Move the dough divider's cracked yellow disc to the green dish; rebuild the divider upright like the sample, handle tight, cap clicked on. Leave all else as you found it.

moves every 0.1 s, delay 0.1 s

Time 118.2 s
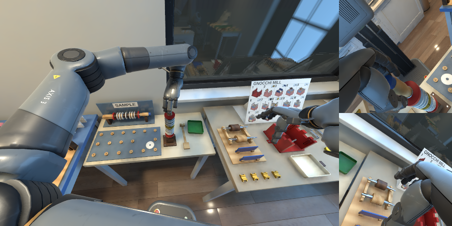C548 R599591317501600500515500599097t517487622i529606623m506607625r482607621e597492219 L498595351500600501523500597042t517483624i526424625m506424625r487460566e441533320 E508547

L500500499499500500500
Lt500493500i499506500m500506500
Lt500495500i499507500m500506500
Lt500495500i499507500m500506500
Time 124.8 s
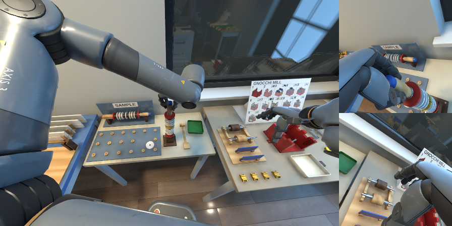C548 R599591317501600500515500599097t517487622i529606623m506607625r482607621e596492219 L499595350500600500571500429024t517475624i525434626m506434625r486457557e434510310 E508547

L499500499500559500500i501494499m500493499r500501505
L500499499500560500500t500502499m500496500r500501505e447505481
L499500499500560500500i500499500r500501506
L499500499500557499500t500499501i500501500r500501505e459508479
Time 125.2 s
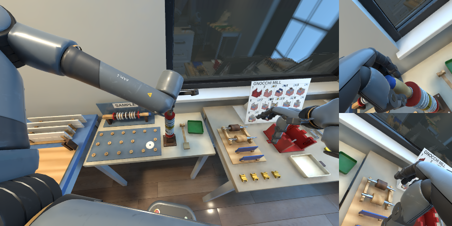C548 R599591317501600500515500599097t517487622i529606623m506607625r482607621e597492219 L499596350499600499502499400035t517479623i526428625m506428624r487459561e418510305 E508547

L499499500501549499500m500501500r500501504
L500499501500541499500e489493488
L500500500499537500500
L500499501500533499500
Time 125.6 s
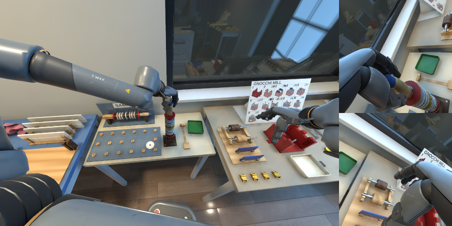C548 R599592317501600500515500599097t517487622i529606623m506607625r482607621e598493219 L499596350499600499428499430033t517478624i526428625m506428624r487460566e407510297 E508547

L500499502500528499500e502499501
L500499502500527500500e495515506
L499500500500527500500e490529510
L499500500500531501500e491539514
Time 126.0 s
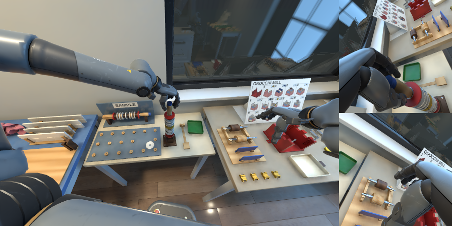C548 R599592317501600500515500599097t517487622i529606623m506607625r482607621e597492219 L498595350500600500406500467033t517478624i526429625m506429624r487460566e405515300 E508547

L499500500500538501500e497544518
L499500499500544500500
L500500500500550500500
L501500500500556501500
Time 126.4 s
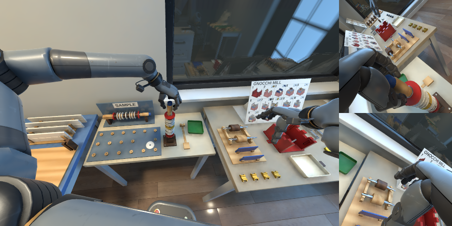C548 R599591317501600500515500599097t517487622i529606623m506607625r482607621e597493219 L498595350500600501403500525033t517478624i526429625m506429624r487460566e409531308 E508547

L501501500499559501500e546519527
L500501500499560502500
L500500500500561502500e555506519
L500500500501559502500e550499512
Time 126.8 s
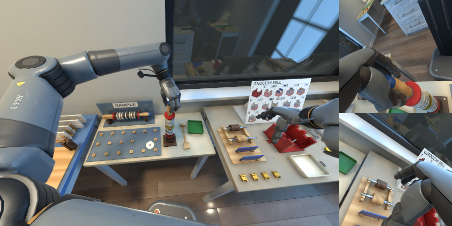C548 R599591317501600500515500599097t517487622i529606623m506607625r482607621e597492219 L498595350501600500459501591033t517478624i526429625m506429624r487460566e429537318 E508547

L500500500501554502500
L500500500501546502500e533492503
L500500500501528502500
L499499501501511502500e509492499
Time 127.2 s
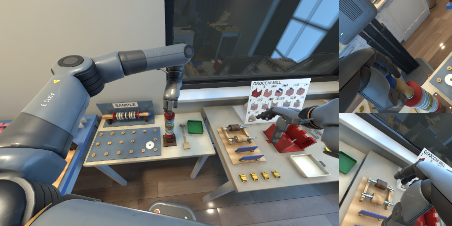C548 R599592317501600500515500599097t517487622i529606623m506607625r482607621e597493219 L498596350501600499525501597033t517478624i526429625m506429624r487460566e440536320 E508547

hold
hold
L500500500
hold
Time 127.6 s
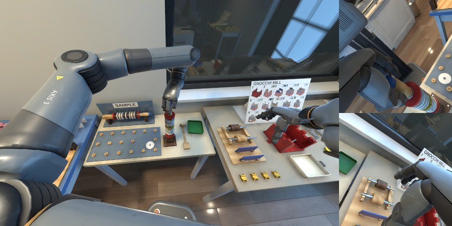C548 R599592317501600500515500599097t517487622i529606623m506607625r482607621e597492219 L498596350500600499535500594033t517478624i526429625m506429624r487460566e443534320 E508547

Lt499494499i500505500m500504500
hold
Li500505500m500504500
Lt500496500i500505500m500504500
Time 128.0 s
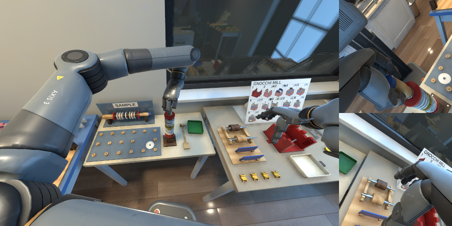C548 R599592317501600500515500599097t517487622i529606623m506607625r482607621e597492219 L498596350500600500535500594025t516474623i525433625m506432624r487460566e443534320 E508547

Lt500502500i500505500m500504500
Li500500499m500504500
Lt501496499i500502499m500501499
Lt502483496i499507498m500504498r500500498
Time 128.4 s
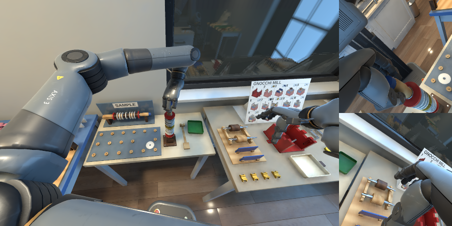C548 R599592317501600500515500599097t517487622i529606623m506607625r482607621e597492219 L498595350500600500535500594023t516476623i525436625m506436624r487460566e443534320 E508547

L499500500500493500500t503474492i499512497m500508496r500500497
L499500500500479500500t502480494i499511497m500508497
L499500500500464499500t502482495r500500497e479498498
L499499500500451499500t503481495i499512497m500509497r500500497
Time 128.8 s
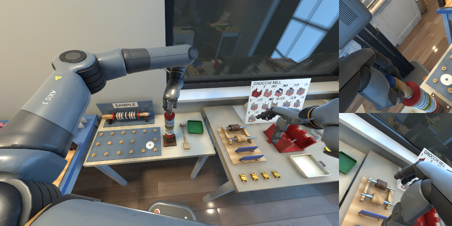C548 R599592317501600500515500599097t517487622i529606623m506607625r482607621e597492219 L498596350499600500514500599019t516472623i525436624m506435624r487460564e438534319 E508547

L499499500500443499500t503478493i499513496m500510496e457491490
L499499499500441499500t504475491i499514495m500511495r500500497
L500499499500440499500t504473490i499515495m500512495e451486480
L500499499500440499500r500499497
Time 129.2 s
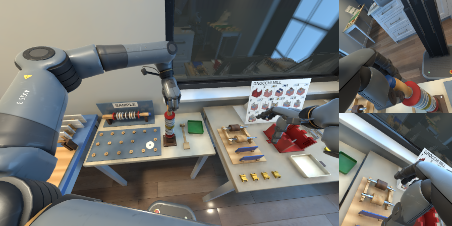C548 R599591317501600500515500599097t517487622i529606623m506607625r482607621e597492219 L498596350499600500436499576019t516472623i525436624m506436624r487460560e419529313 E508547

L500499500500443499500e462477473
L500499500501449499500
L500500500501453499500r500499499
L501499500501461499500e492471480
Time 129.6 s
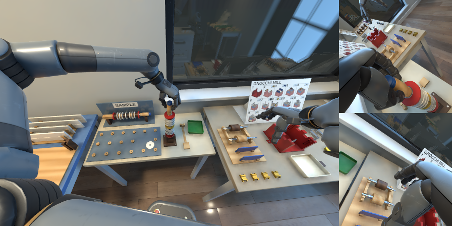C548 R599591317501600500515500599097t517487622i529606623m506607625r482607621e597492219 L498595350499600500400499505019t516471623i525436625m506436624r487459558e407519303 E508547

L501499500501468499500
L500499500501472499500
L500499499500473499500e503482491
L500500498500472500500e496499496
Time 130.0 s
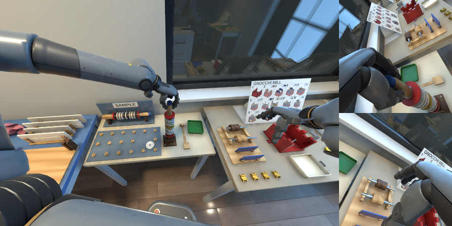C548 R599591317501600500515500599097t517487622i529606623m506607625r482607621e597492219 L498595350500600500409499458019t516471623i525436625m506436624r487458557e407509297 E508547

L500500499500469500500
L500499501501466499500
L500499501501463499500
L501500501500455499500
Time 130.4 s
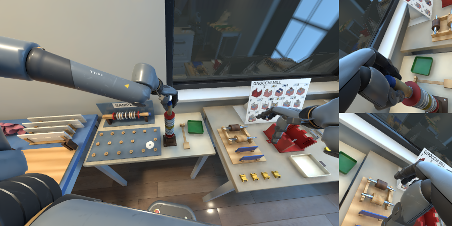C548 R599591317501600500515500599097t517487622i529606623m506607625r482607621e597492219 L498595350500600500439500421019t516471623i525436625m506436624r487458557e406512299 E508547

L502500500500445500500e533495520
L502499500500441500500
L501499501500440500500e553490520
L501500501500440500500
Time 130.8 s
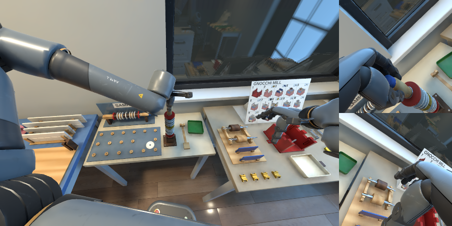C548 R599591317501600500515500599097t517487622i529606623m506607625r482607621e597492219 L499595350501600500505500400019t516471623i525436625m506436624r487458557e417511305 E508547

L500499500500442501500e553499515
L500499499499451501500
L500500499499461500500
L500500499499478500500
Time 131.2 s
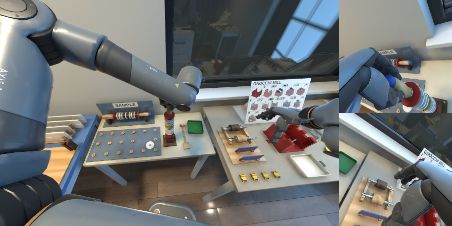C548 R599592317501600500515500599097t517487622i529606623m506607625r482607621e597492219 L498595351500600500581500442019t516471623i525436625m506436624r487458557e440511312 E508547

hold
L499499499500499500500
hold
hold
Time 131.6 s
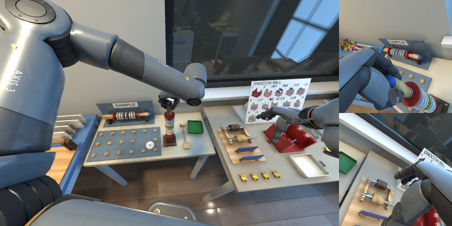C548 R599592317501600500515500599097t517487622i529606623m506607625r482607621e597492219 L498595351500600500588500452019t516471623i525436625m506436624r487458557e441512312 E508547

L500500500500501500500t503480494i499512496m500509497r500499500
L500500500500504500500t501493499i500504499m500503499
L500499499499511500500t500501500i500499500m500499500r500501500e495495497
L500500499500521500500t500501500i500499500r500501500
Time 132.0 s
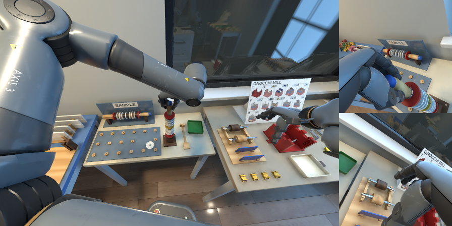C548 R599592317501600500515500599097t517487622i529606623m506607625r482607621e597492219 L498595351500600500586500448020t516473623i525436625m506436624r486457557e440511312 E508547

L500500500500538500500t500501500i500498500m500498500
L499500500500552501500t500502500i500498500m500497500e458496488
L499500499500559500500t500505500i501494500m500494500r500500502
L499500499500560500500r500501505
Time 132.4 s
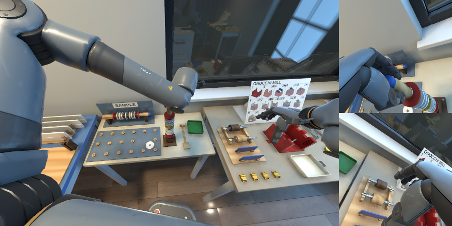C548 R599592317500600500515500599097t517487622i529606623m506607625r482607621e597492219 L498595351499600500549500413025t516474624i525433625m506433624r487458557e429509309 E508547

L499500499500559500500m500497500r500501505e449508479
L499500499500558499500t500501500i500499500r500501506
L500499499500550499500r500500505e470504482
L500500500500541499500r500500504e487494487
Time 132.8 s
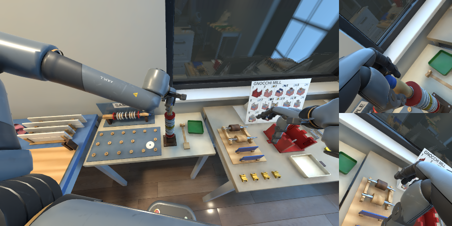C548 R599591317501600500515500599097t517487622i529606623m506607625r482607621e597492219 L499595350499600499454499411034t516479623i526428625m506428624r487460564e407513299 E508547

L500500501500537499500t501499500
L500499501500534500500
L500498501500529500500e504496500
L500499501500527500500e497513506
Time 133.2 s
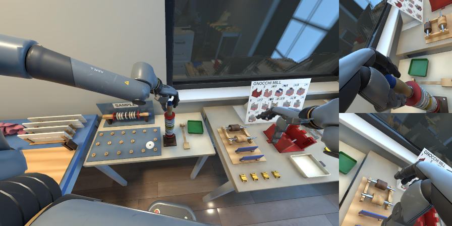C548 R599592317501600500515500599097t517487622i529606623m506607625r482607621e597492219 L498595350499600500418499443033t517478623i526428625m506428624r487460566e407509297 E508547

L499500500500528500500e491528510
L498501500500532500500e491538514
L499501500500538501500e497544518
L499500500500543501500
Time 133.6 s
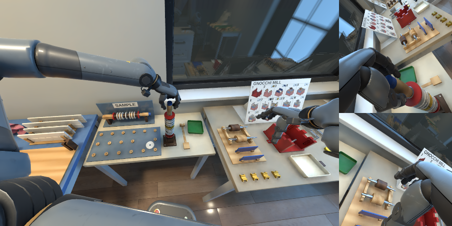C548 R599591317501600500515500599097t517487622i529606623m506607625r482607621e597492219 L498595350500600500402500482033t517478624i526428625m506428624r487460567e404519301 E508547

L500500500499549500500
L501500500499556500500
L501501499500560501500e546519528
L500501500500560502500
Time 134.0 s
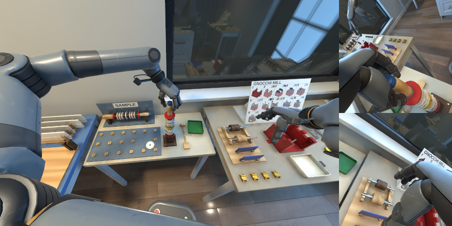C548 R599591317501600500515500599097t517487622i529606623m506607625r482607621e597492219 L498595350501600500421501562033t517478624i526428625m506428624r487460567e417535314 E508547

L500500500500560502500e554505519
L500500500500560502500e552500513
L500500500501556502500
L500500500501548502500e534492503
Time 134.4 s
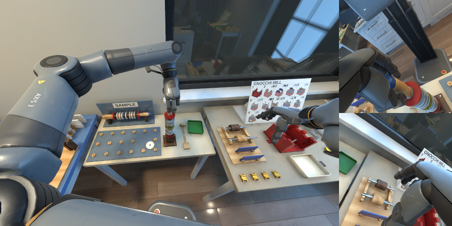C548 R599592317501600500515500599097t517487622i529606623m506607625r482607621e597493219 L498595350502600499498501600033t517478624i526428625m506428624r487460567e437538320 E508547

L500500501501531502500
L499499501
L498500500501502501500
hold
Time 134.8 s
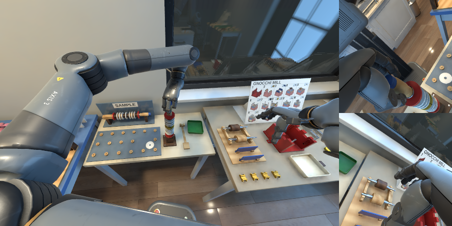C548 R599592317501600500515500599097t517487622i529606623m506607625r482607621e597492219 L498595350500600499534500594033t517478624i526428625m506428624r487460567e442535320 E508547

Lt500499500i500503500m500501500
Lt500495500i499506500m500504500e502494499
hold
Lt500496500i499506500m500504500
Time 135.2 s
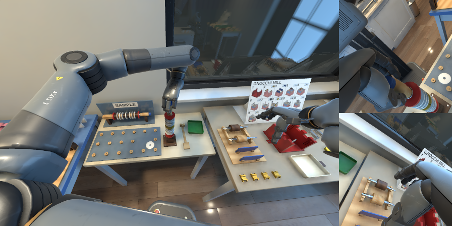C548 R599591317501600500515500599097t517487622i529606623m506607625r482607621e597492219 L498595350500600500535500594027t517475624i525432625m506431624r487460567e443534320 E508547

Lt500496500i499506500m500505500
Lt500501500i500501500
Lm500505500
L500500499t500491498i499507498m500503499
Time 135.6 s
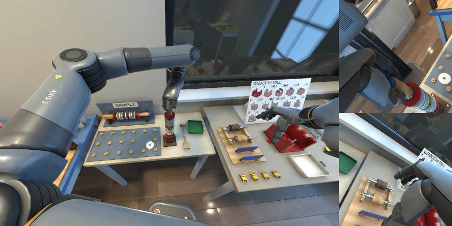C548 R599591317501600500515500599097t517487622i529606623m506607625r482607621e597492219 L498595350500600500534500594023t517475624i525435625m506435625r487460567e443534320 E508547

L500500499500499500500t502479494i499512496m500506497r500500497
L500500500500488500500t502477493i499512496m500507496e498492499
L500500500500473500500r500500497
L499499500500458500500t503478494i499512497m500508497r500500497
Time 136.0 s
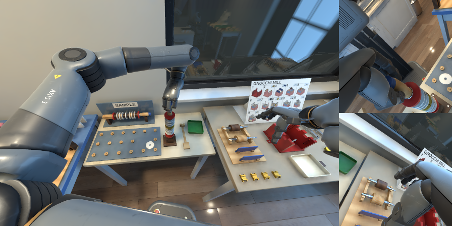C548 R599592317501600500515500599097t517487622i529606623m506607625r482607621e597492219 L498595350500600500522500598019t516473623i525437625m506436624r487460564e440532319 E508547

L499499499500447499500t504480494i499511497r500500497
L499499499500442499500t504477493i499513496m500509497r500500497e453493488
L499499499500440499500t505475491i499514495m500511495r500500497
L500499500500440499500t505472490i499516494m500512495e452483477
